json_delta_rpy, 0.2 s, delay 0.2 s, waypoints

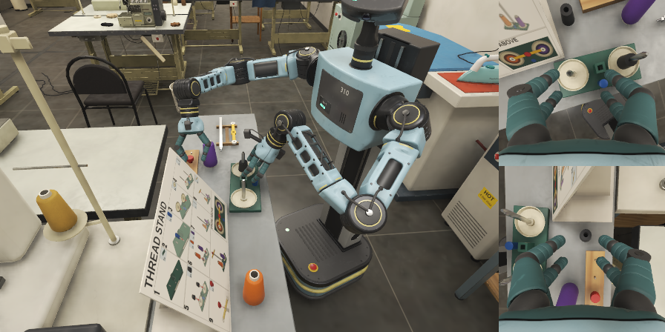R 580 -113 155, 14 45 -88, 95 -31 -1, 46, tips 19 -31 131, 19 31 131, -19 31 131, -19 -31 131. L 423 12 146, 37 -30 -88, -61 -79 1, 62, tips 19 39 131, 19 -39 131, -19 -39 131, -19 38 131. Base. Camera 725 631 754, -32 -68 -66, -91 42 1

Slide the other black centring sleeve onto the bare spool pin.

{"right": {"position": {"x": 20.4, "y": 16.6, "z": -78.5}, "rotation": {"roll": 0.2, "pitch": -0.6, "yaw": 9.3}, "index": {"index_x": 0.0, "index_y": 0.1, "index_z": -0.1}, "middle": {"middle_x": 0.0, "middle_y": -0.2, "middle_z": -0.1}, "ring": {"ring_x": 0.0, "ring_y": 0.1, "ring_z": 0.0}}, "left": {"position": {"x": 64.8, "y": 115.3, "z": 19.1}, "rotation": {"roll": 0.3, "pitch": -0.6, "yaw": 27.6}, "grip": 0.56, "thumb": {"thumb_x": 0.0, "thumb_y": 0.2, "thumb_z": 0.0}, "index": {"index_x": 0.0, "index_y": 0.4, "index_z": 0.0}, "middle": {"middle_x": 0.0, "middle_y": -0.4, "middle_z": 0.0}, "ring": {"ring_x": 0.0, "ring_y": 0.4, "ring_z": 0.0}}, "base": {"forward": -0.1, "left": 0.0, "turn_left": 0.0}}
